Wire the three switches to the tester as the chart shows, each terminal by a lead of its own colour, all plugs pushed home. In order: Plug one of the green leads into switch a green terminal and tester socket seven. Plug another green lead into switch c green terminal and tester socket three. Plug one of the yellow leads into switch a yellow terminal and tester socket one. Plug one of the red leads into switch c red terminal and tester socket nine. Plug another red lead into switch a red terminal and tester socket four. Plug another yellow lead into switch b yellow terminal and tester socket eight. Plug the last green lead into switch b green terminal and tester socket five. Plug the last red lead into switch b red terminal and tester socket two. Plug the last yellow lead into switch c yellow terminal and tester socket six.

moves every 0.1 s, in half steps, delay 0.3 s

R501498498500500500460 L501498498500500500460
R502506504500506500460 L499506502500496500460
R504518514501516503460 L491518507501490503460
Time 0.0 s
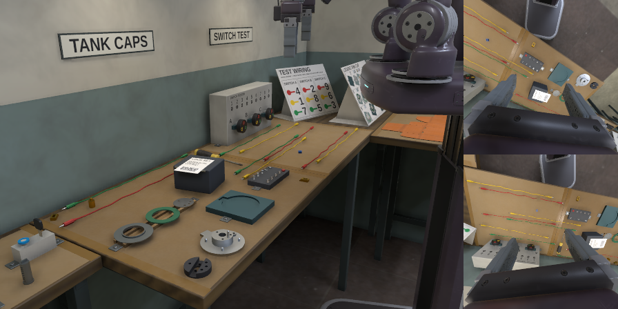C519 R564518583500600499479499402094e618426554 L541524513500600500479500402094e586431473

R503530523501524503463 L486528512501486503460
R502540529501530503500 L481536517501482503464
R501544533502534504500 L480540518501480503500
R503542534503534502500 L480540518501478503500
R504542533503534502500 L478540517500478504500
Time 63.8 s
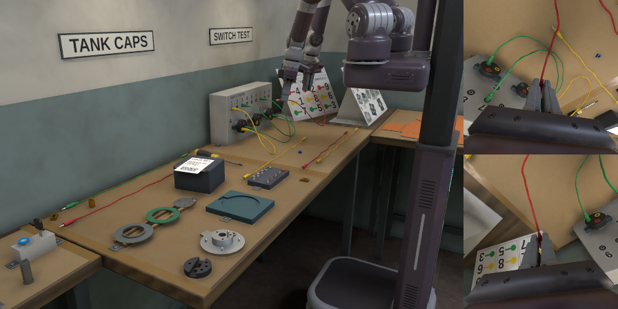C519 R587578690492598516413501450010e609455661 L557579646483598501492500400009e581471601

R474498524502466501500 L504520576503534499500
R477502519502466501500 L497540556503536499500
R481510512500468500500 L492566533503534499500
R484512507500474500500 L489578514502526501500
R491508504502486501500 L491568504502514501500
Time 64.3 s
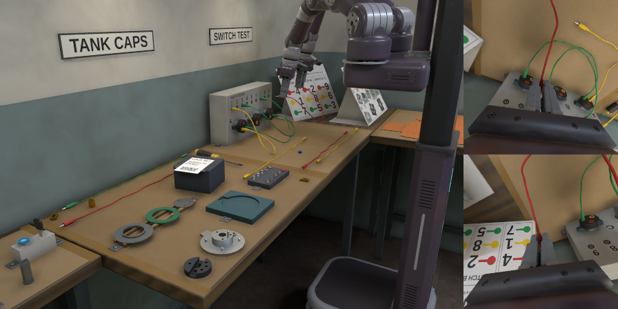C519 R580577698487598512433500426010e610458665 L559582669484599506461500408009e581488610

R497502501 L496546500
L498520499
R500498496
R500498496500498500500 L500498496
hold
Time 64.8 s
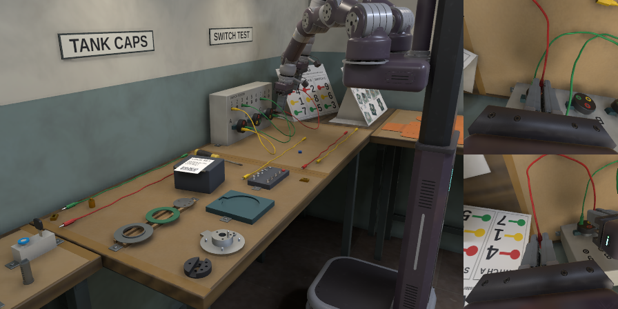C519 R577579700485598510446500416010e609461667 L557599672486599509447500415009e580503611

R501498498
hold
hold
hold
L500498496
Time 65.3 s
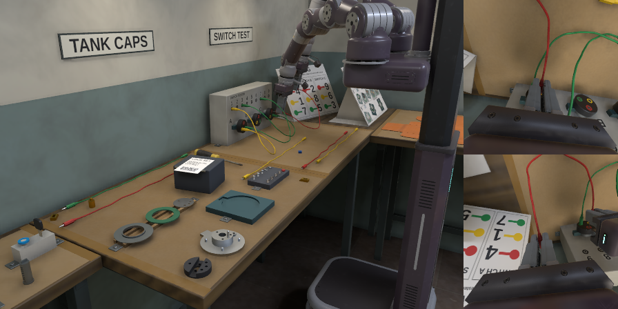C519 R577579700485598510446500416010e609461667 L557599672485599509447500415009e580503611

R500496496
L500498496
R502498497
hold
hold
L499496497500502500500
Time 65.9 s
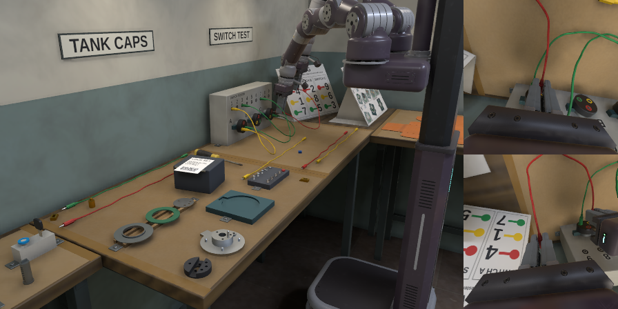C519 R577579700485598510446500416010e609461667 L557599672485599509447500415009e580502611

L497496501
L496496502
L494498503
L489498503
L487498506503502499500
L481498509
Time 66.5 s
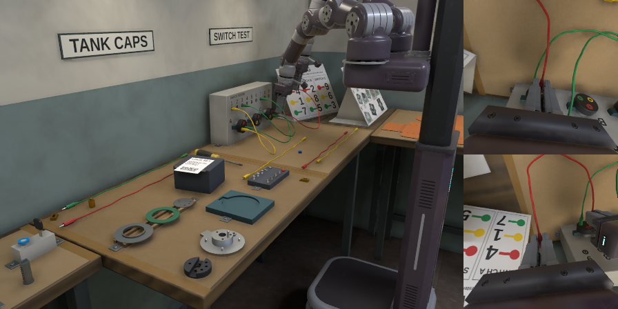C519 R577579700485598510446500416010e609461667 L556599673486599509446500416009e579504611

L473498514
L473498514
L477498512
hold
R496500500
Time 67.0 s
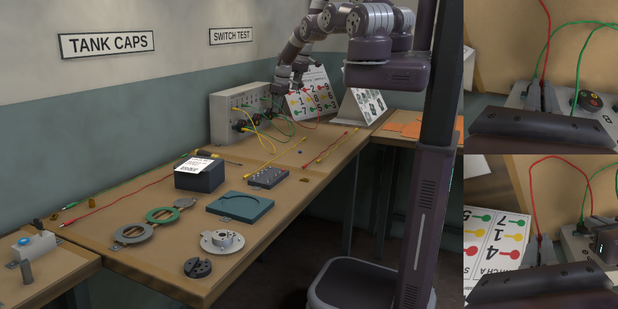C519 R578579700485598510446500416010e609461667 L553599675487599509445500416009e577511611

L488498505
L498498499
L500498496
hold
L499496497
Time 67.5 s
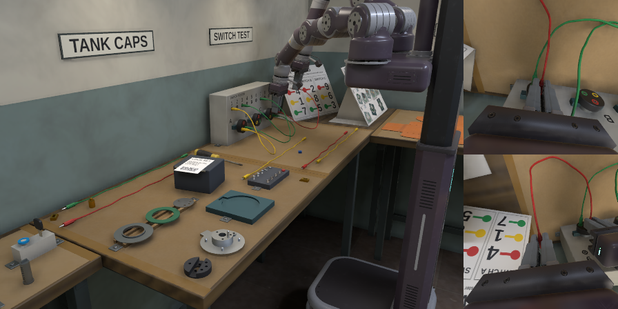C519 R578579700485598510446500416010e609462667 L552599675488599509445501416009e577509611

hold
L499496497501498503510
L499496497499500502508
L500498496500500500500
hold
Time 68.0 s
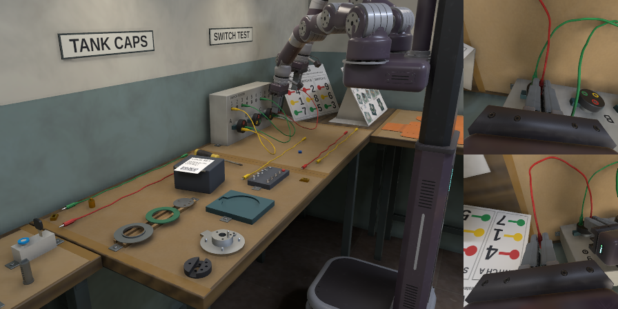C519 R577579700485598510446500416010e609461667 L552599675486599510445501416009e577508611

L502494497
L506474494
L510450492
L514426488
R499498495 L517412480
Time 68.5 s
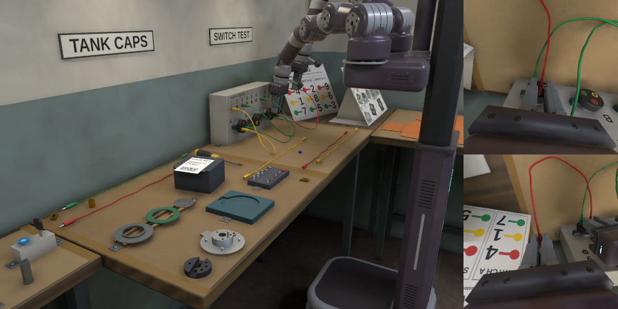C519 R577579700485598510446500416010e609461667 L552598675486599510446501416017e578505611

R485498482 L512420456500494500500
R467496465 L503436432500490500500
R450496447 L490456415497486501500
R438498436e481502482 L485474408497484501500e489430468
R433504437 L487488420498486499500
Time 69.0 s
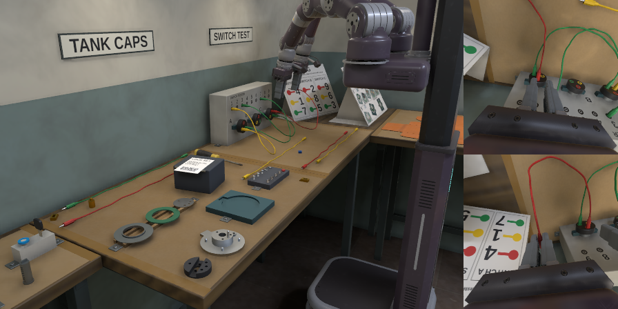C519 R575579698485598510446500416010e606461664 L555579668485598510448501415017e579479606

R435510445 L489494440498490499500
R449522468 L494496466
R468530491 L499498486
R486522501
L501500498500498500500
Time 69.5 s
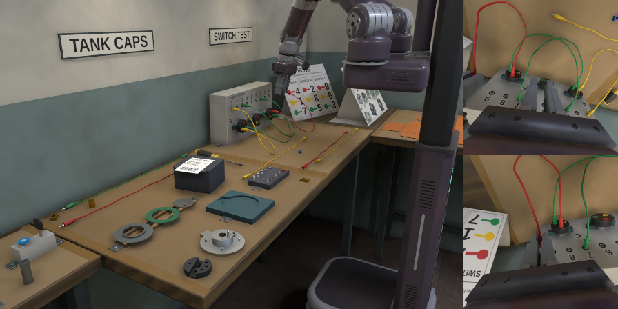C519 R558581683485598510446501416010e595465655 L552573649484598508458501409017e577466599

L502498497500498500500
L502498497
hold
R496496500498502499500
R489494503
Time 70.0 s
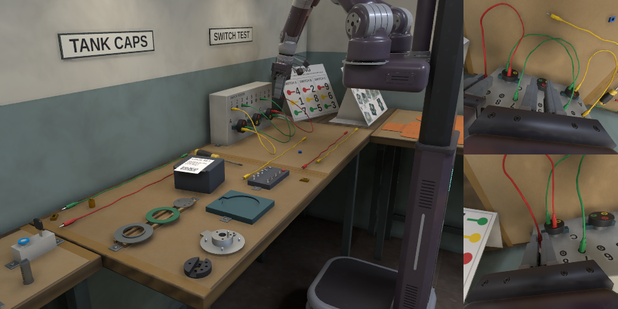C519 R555585683485598510446500416010e594468656 L552573648484598508459500409017e577466599

R486494504
R489496503
R491498504
R490498506
R480496511
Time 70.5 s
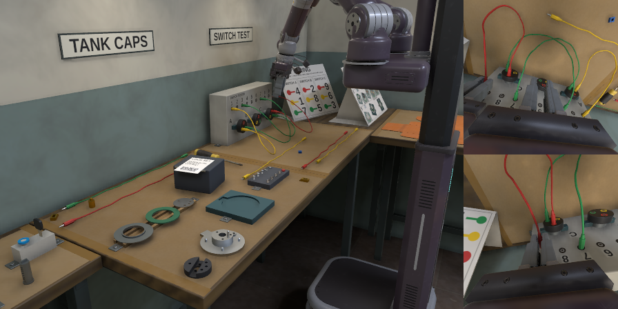C519 R553585684485599509446499416010e593469656 L552574649484598508459500409017e577466599

R472496516
R474496517
R474496517
hold
hold
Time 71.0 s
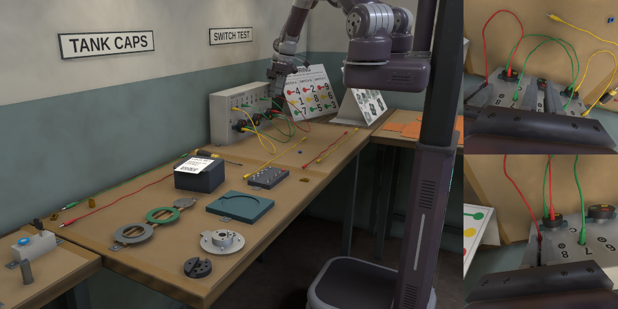C519 R550585685487599507446499416010e592473657 L552573648484598508459500409017e577466599

R491496507
R500496500
R501496498
R501496498
hold
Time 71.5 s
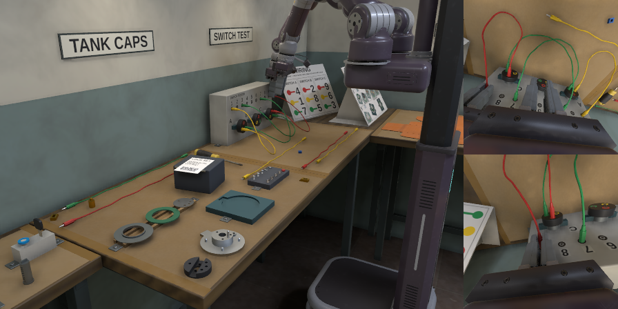C519 R549585686486599508446499416010e592472657 L552573648484598508459500409017e577466599

hold
R501496498502500501510
R501496498500500500508
R502494497500502500500
R508472495 L499498497500498500500
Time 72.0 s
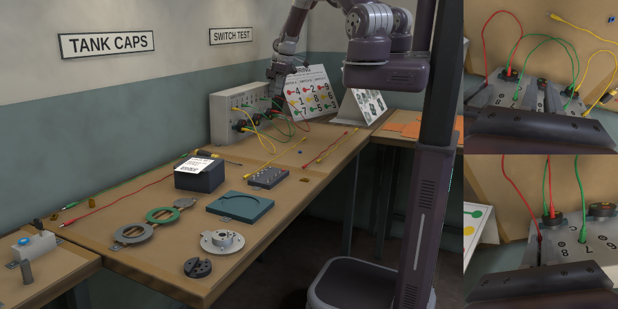C519 R549585686486599509446499416012e592471656 L552573649484598508459500409017e577466599

R512448488500504500500 L497498494500496500500
R509452473500516500500 L483498467500486500500
R504470458500528500500 L462498434500476500500
R496486451501532498500 L450500415500472500500
R489494452501532498500 L445502407500472500500
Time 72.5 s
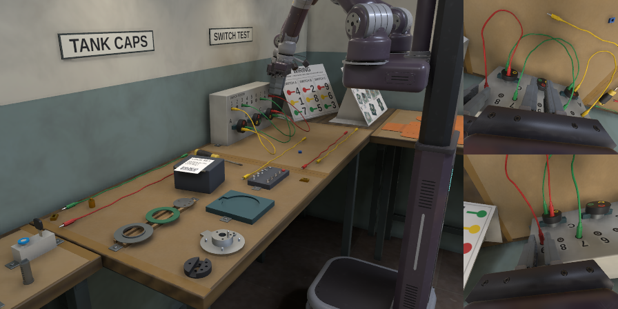C519 R550578685485598509443499418018e595464653 L551574648484598507461500408017e576465598

R488498453500532500500 L445500407500472500500
R491500453499532502500 L444500409499472502500
R492500454500530500500 L444500409499472502500
R491500453500530500500 L447500408499472502500
R489500452500532500500 L447500408499472502500
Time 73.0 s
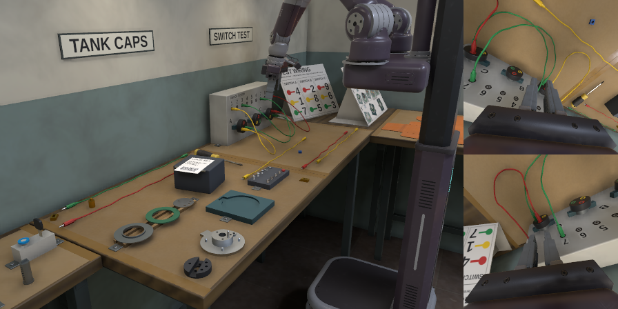C519 R548575672490598514421500439018e591461644 L536574624483599503487501401017e566460587

R491500453500532500500 L445500407498472499500
R491500453499530502500 L444500409498472499500
R491500453499530502500 L444500409499472502500
R490500454500532500500 L444498409499472502500
R492500454500532500500 L444498409499472502500
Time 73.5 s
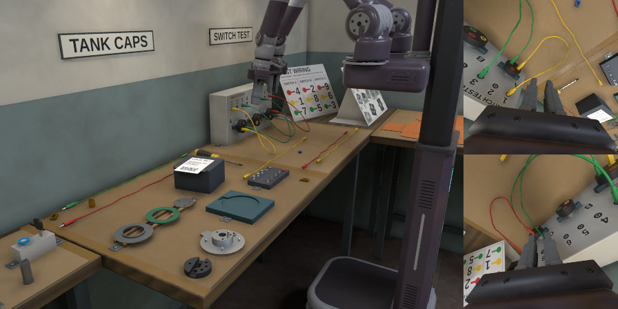C519 R545576659494598517406501465018e588462635 L520575599484599498514501401017e555458574

R491500453499530502500 L444500409497472501500
R491500453499530502500 L446500410497474501500
R491500455498530499500 L446498410499474502500
R491500455498530499500 L446500410499472502500
R491500453499530502500 L443500411499472502500
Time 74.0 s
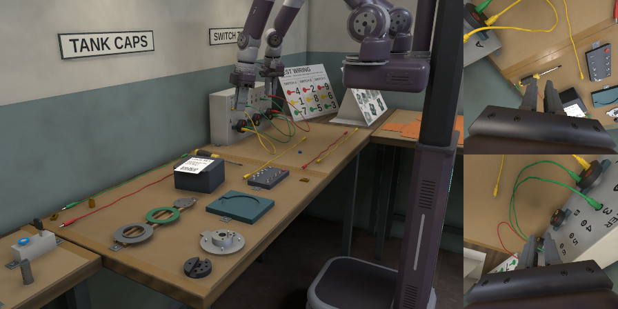C519 R542576646499598518400500494018e584463627 L504575574485599494540500408017e545459560

R491500453499530502500 L444498409497472501500
R491500455500530500500 L446498410497472501500
R492500458500530500500 L448498416499474502500
R494500464499526502500 L457500428499478502500
R496500472499518502500 L469498447499484502500
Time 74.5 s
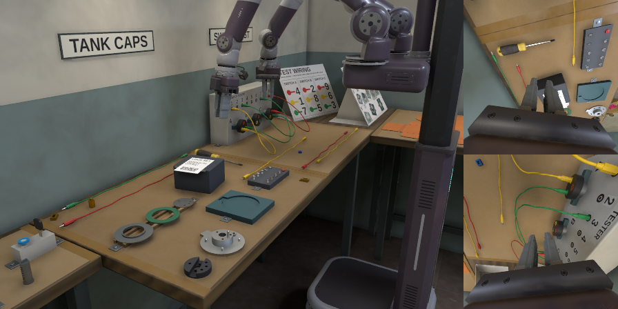C519 R539577633505598517403500524018e582466619 L489576549487599490562500422017e537463546

R501498487500510500500 L482496471497490501500
hold
R503498502
hold
L503498499
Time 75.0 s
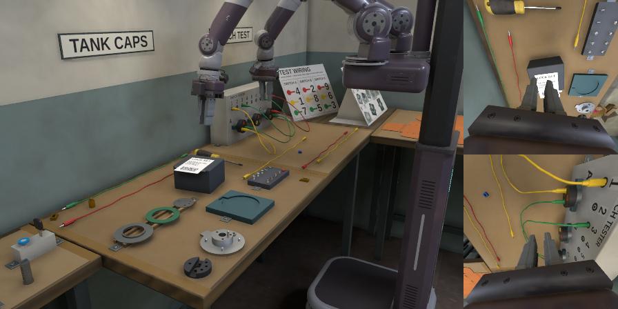C519 R537577626508598516409500541018e581468616 L479576535489599488574500433017e533467539

hold
L503498502
R502500504
R504500505
hold
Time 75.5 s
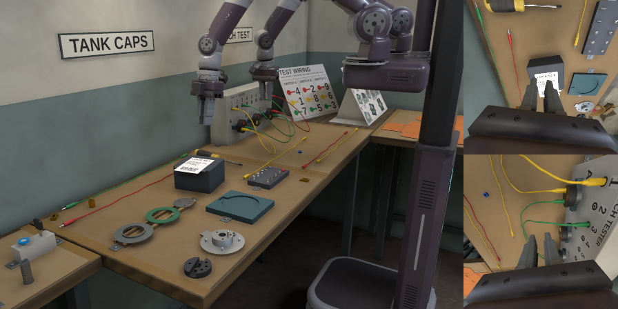C519 R537577626508598516409500541018e581468616 L479576535489599487574500433017e533467539

hold
hold
B501502500
B502508500
B505516500
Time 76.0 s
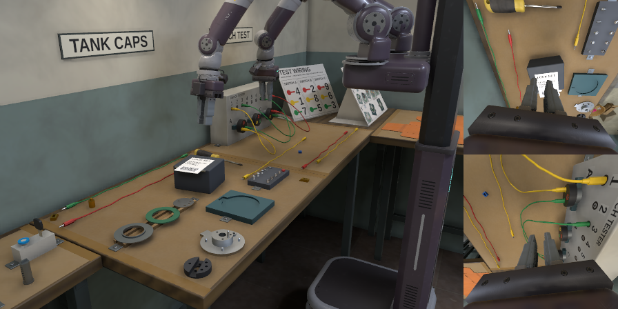C519 R537577626508598516409500541018e581468616 L479576535488599487574500433017e533467539

B508526500
R498498496500500500500 B511535500
B513542500
B515548501
B516554501
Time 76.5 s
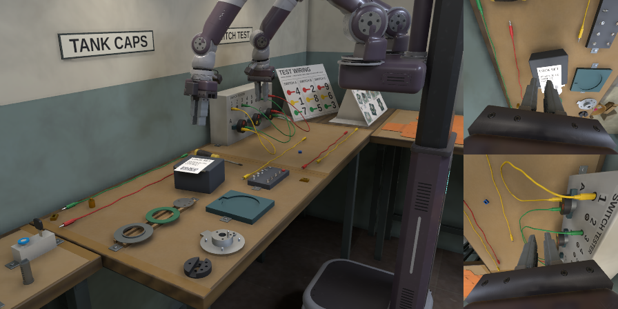C519 R529577619507598516409500541018e572468609 L471575528488598487574500433017e524467532

B517558500
B518561500
L503498499 B519562501
B519561501
B519560501
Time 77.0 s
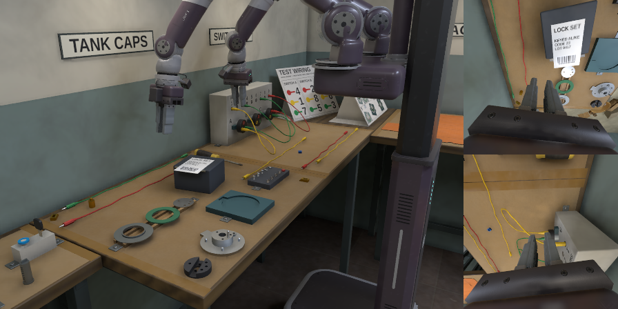C519 R504577598507598516409500541018e547468588 L446576507488598487574500433017e500467511

B518557500
R504498500 B516552500
B514547500
B512540500
B510532501
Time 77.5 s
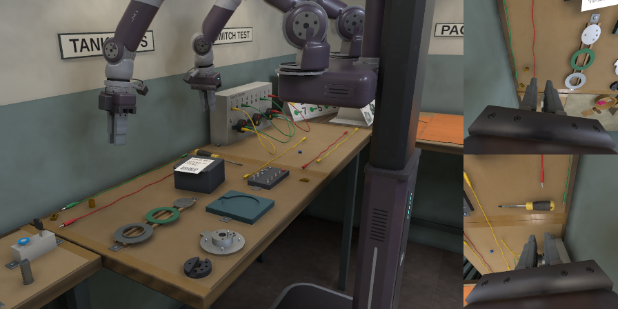C519 R477577576507598516409500540018e521468566 L420576485489599487574500433017e474467489

B507524501
B504515500
hold
hold
hold
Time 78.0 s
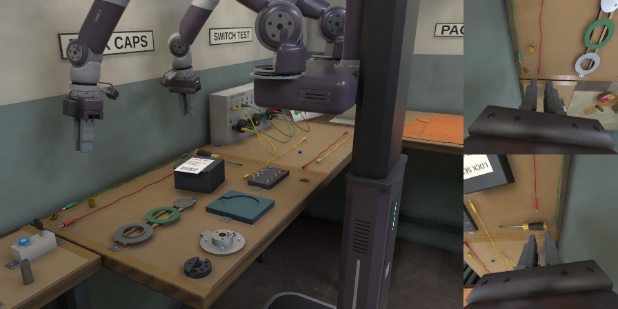C519 R464577565507598516409500540018e508468555 L407576473489599487574500433017e461467478

hold
hold
hold
hold
hold
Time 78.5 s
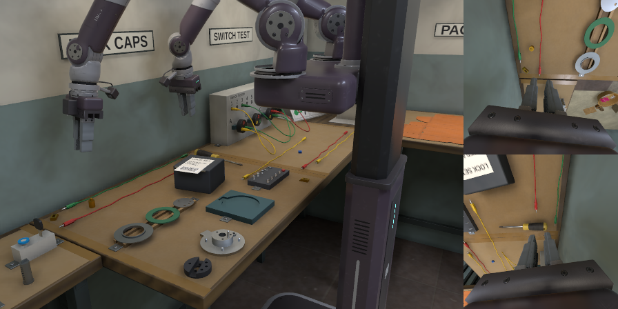C519 R465577565507598516409500540018e508468555 L408576474489599487574500433017e461467478

hold
R504520498500506500500 L494518490500494500500
R502544492500512500500 L485542477500490500500
R502562489499516502500 L480564472500488500500
R503574490499518502500 L480574472499486502500
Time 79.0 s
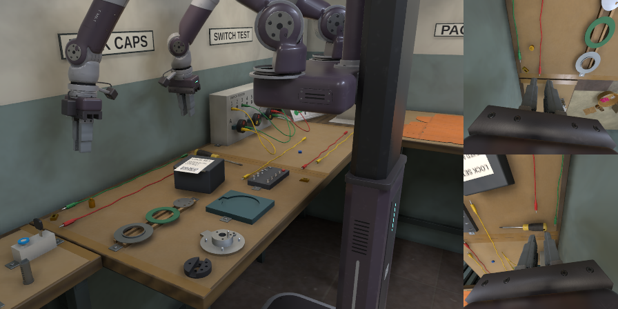C519 R465579565508598516409500542018e507469555 L407577473489599487575500434017e460469477

R507582492500514500500 L485580477499488502500
R506582494499508502500 L490580485499492502500
R504568498499504502500 L496566491
R503550499 L501548498
R503526499 L504524500
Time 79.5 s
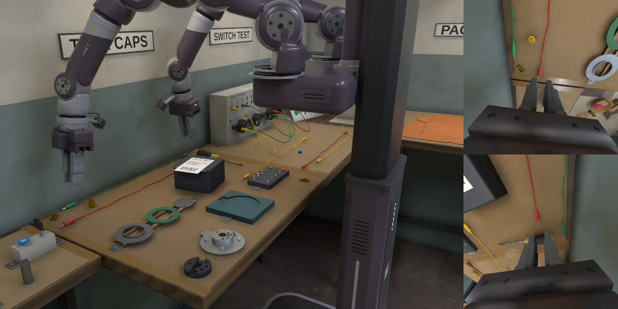C519 R465600562510598514416501554018e502486554 L401599466491599486582499443017e453489474

R502506501501500503500
hold
L502498501
hold
R503502499 L500500500500498500500
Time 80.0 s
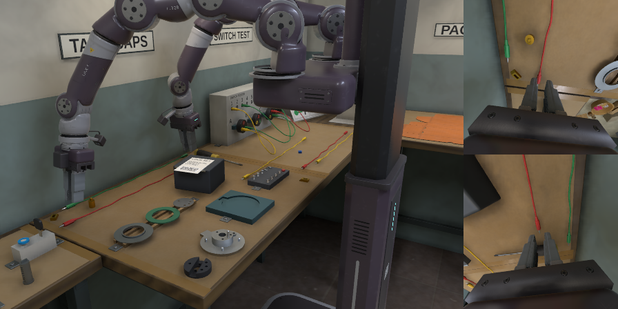C519 R465607562509598515416500554018e500492554 L401605466490598485582500443017e452494474

R501520491500502500500 L492520490
R498540483 L485540482502496501500
R499548486 L489548484
R500544493 L494544490499498502500
R502532497 L499532497
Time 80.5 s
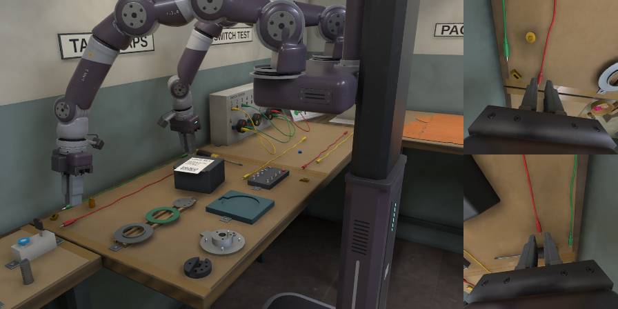C519 R465612560510598515417500555018e500497552 L399610464491599486583500445017e451501472

R503518499 L502518501
R502510501 L503510502
R502508501 L504508500
R503504499 L501504498
hold
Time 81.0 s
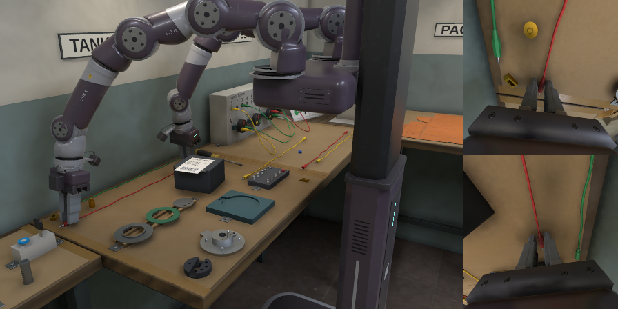C519 R465620559510598515417500555018e499505552 L398619463490598485584500445017e450510472

R502500501
hold
R502500501500502500482 L501502498500500500483
hold
R502500501500500500500 L503502499
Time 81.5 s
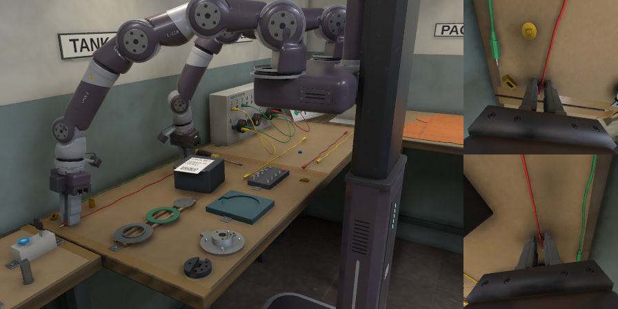C519 R465621559509598515417500555018e499506552 L398619463490598486584500445017e450511472

hold
R502496501 L504498500
R500472500 L505474503
R499442497500498500500 L507444504500502500500
R501416494500494500500 L508414507500504500500
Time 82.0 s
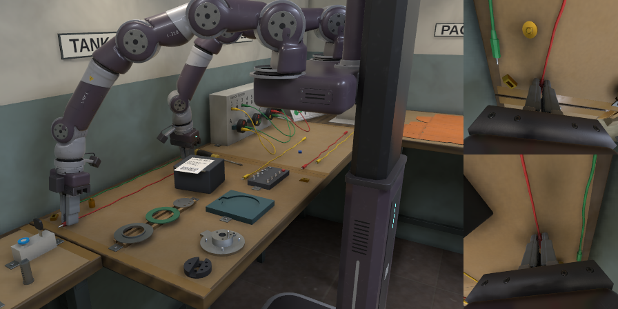C519 R465621559510598514417500556009e499506552 L398619462490598486584500445009e450511472

R501402494500492500500 L510400511500508500500
R501398498501490498500 L513396517500510500500
R501400503499490497500 L515400525499510497500
R502406508499488497500 L519404535499512497500
R504414514501488498500 L521412543501512498500
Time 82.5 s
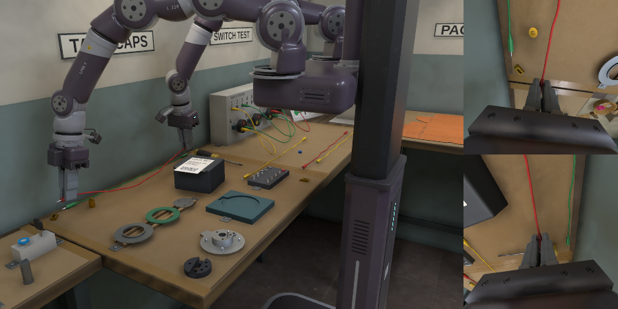C519 R464599558508599515414499550009e502485551 L399598465488598486581501441009e453489473

R505430515500492500500 L519428539501510498500
R506448513500494500500 L517446531500506500500
R503472506501496498500 L511470516500504500500
hold
hold
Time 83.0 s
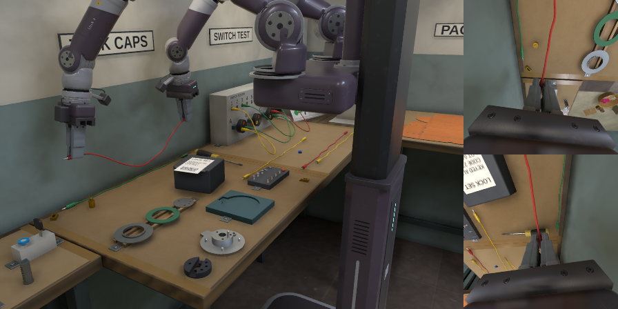C519 R464578561507599515409500542009e508469553 L404577474488598487575501434009e460470478

R502498501
L503496502
hold
L503496502
R503498502 L502496504
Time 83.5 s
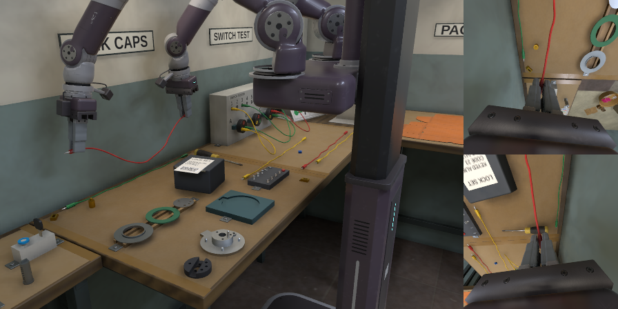C519 R464577561508598516409500542009e508469553 L404576475488598487574500433009e460469479

L502496504
hold
hold
hold
B498495500
B493487500
